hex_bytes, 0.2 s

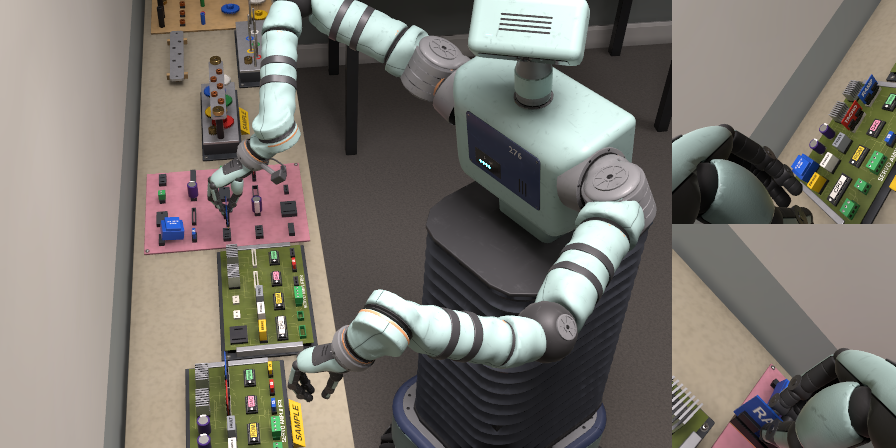R -212 1252 1435, -5 100 0, -99 -5 -12, 0, tips 13 35 104, 20 44 106, 5 44 105. L -26 1135 893, 0 100 0, 99 0 -14, 10, tips 13 -28 105, 18 -51 105, 4 -51 106. Base. Camera 2160, 0 67 74, 100 0 0

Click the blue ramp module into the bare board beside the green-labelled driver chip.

9A66B48527C0800809FEF8008008008008008008008008007FC801803800800800E00800800800800800800800800800800800800
